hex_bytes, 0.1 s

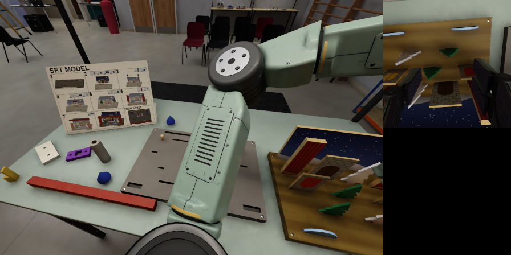R 393 246 122, 0 100 -1, -96 0 26, 65. Base. Camera 467, 0 69 73, 100 0 0

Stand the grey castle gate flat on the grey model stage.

79F7F782D7F97E9705CA3800800800
